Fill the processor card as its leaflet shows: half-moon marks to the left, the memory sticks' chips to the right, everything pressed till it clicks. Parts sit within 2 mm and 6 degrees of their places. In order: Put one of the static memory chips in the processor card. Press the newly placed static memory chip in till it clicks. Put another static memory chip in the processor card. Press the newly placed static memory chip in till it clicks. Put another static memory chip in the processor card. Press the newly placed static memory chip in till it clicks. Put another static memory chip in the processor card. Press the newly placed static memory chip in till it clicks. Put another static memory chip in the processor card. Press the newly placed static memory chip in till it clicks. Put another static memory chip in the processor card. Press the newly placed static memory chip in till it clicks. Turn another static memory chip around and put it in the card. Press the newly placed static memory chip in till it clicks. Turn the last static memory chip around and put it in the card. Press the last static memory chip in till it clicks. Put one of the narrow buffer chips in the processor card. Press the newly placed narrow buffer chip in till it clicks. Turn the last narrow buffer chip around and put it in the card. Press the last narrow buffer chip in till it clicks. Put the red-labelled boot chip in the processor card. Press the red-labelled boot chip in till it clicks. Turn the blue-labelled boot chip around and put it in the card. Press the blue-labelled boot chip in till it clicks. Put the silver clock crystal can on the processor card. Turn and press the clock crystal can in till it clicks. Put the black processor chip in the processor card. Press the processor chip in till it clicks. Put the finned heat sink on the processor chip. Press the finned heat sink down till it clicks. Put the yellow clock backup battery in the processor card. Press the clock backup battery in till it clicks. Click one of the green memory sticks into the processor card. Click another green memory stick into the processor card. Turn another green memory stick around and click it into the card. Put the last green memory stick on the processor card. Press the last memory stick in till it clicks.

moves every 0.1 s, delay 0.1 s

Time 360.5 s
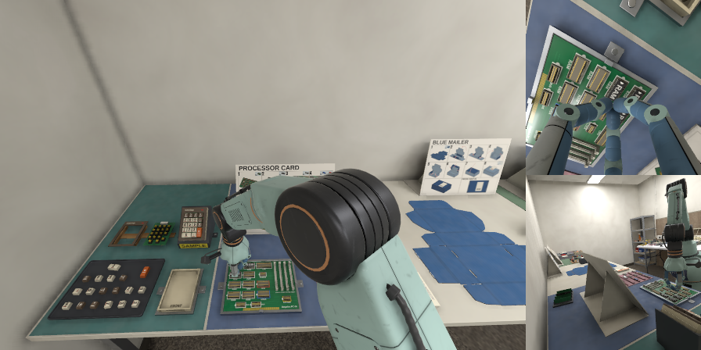C534 R479659340500600500497500600008t500486646i510505646m490506645e521544285

R540499490t500496500m495503501
R548499488
R553500487
R555500486
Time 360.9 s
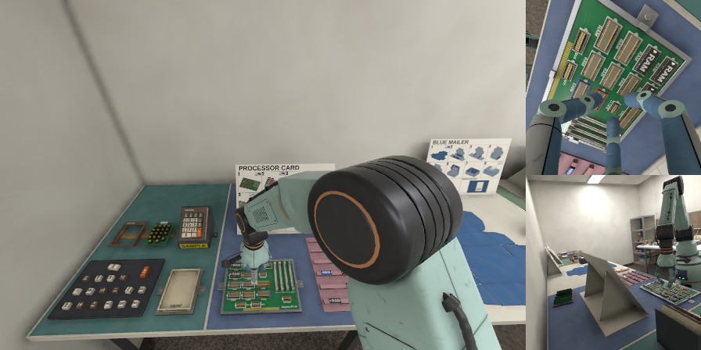C534 R497658336499600500497500600032t500476646i521512646m479512646e530537281

R555500486
R556500486500499499500
R556500486
R555500486
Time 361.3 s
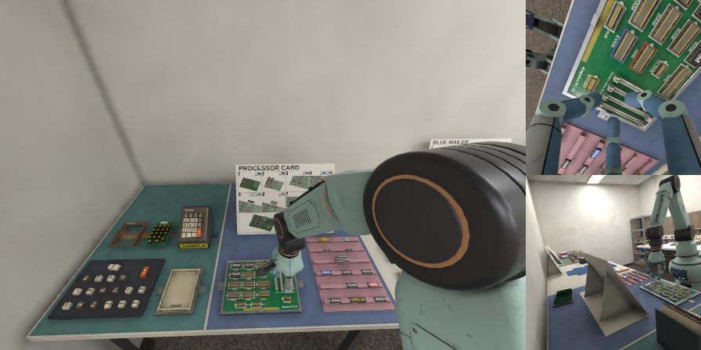C534 R521658330500600500497500600033t500476646i521512646m479512646e541530276

R554500487
R550500488
R543500489500499500500
R534503492
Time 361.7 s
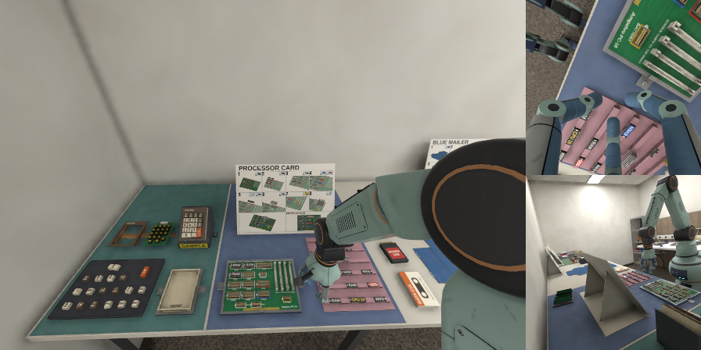C534 R545658324500600500496500600033t500476646i521513646m479512646e550527271

R525507494
R516509496
R509510498
R504508499
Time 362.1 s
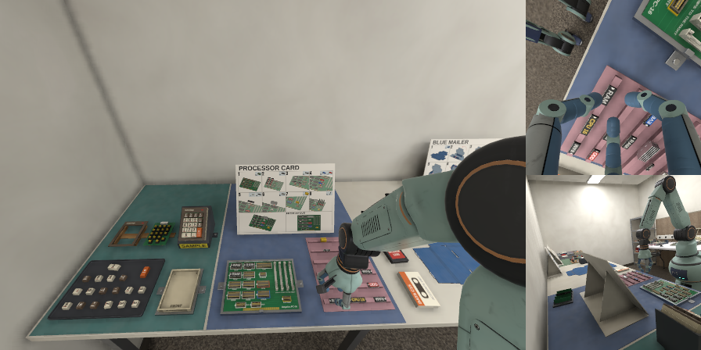C534 R556661321499600500495500600033t500476646i521513646m479512646e554527272

R501505500
R500503500
R500501500
hold
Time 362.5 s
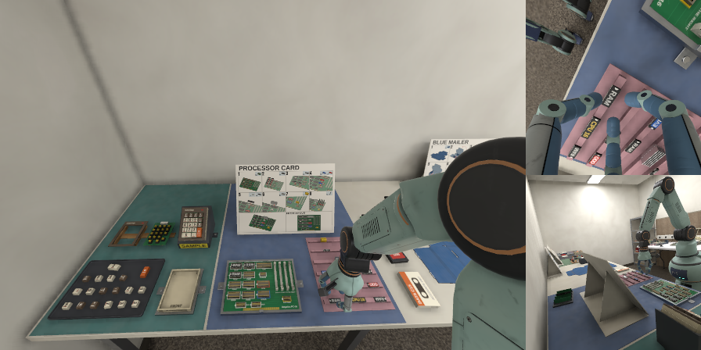C534 R558663321500600500495500600033t500476646i521513646m479512646e554528274

hold
R500505500
R500511500
R499514500
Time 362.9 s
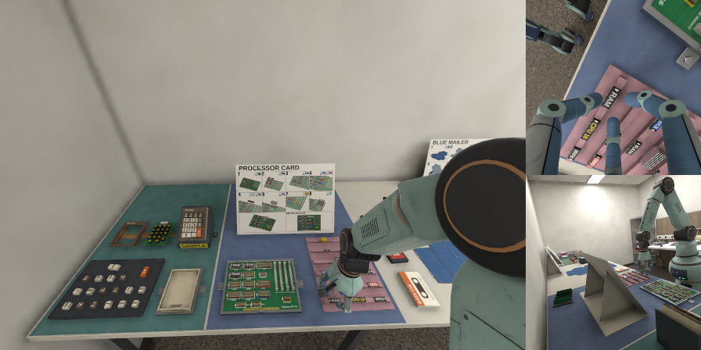C534 R558665321500600500495500600033t500476646i521513646m479512646e554528274

R499513500
R500510500
R500507500
hold
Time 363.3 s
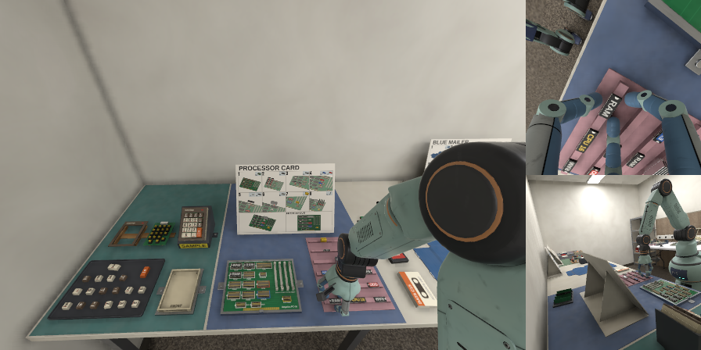C534 R557670321500600500495500600033t500476646i521512646m479512646e554531279

R500501500
Rt500505500i495497500m504498500
Ri492495500
Rt500505500i496498500
Rt500505500i496498500m504498500
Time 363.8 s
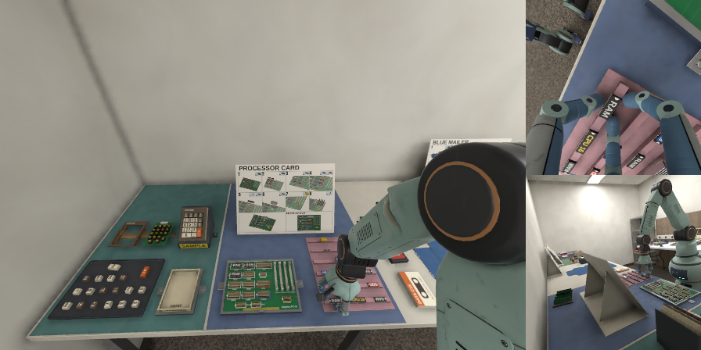C534 R557670321500600500495500600026t500479646i518510646m481511646e554531279

Rt500499500i501500500m501499500
Rt500501499i498498499m501499499
hold
hold
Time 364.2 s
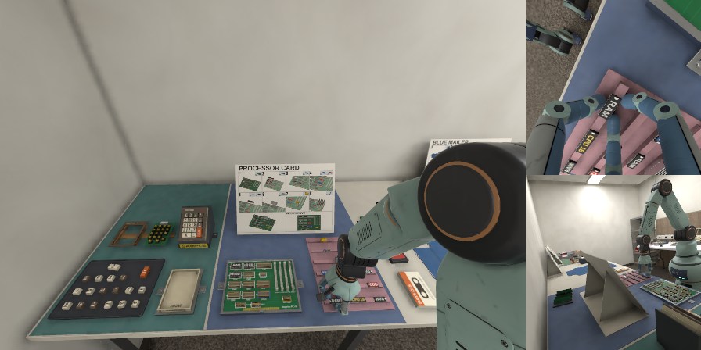C534 R557670321500600500495500600023t500480647i517510647m483510646e554531279

hold
R500496500
R500491500
R497484501
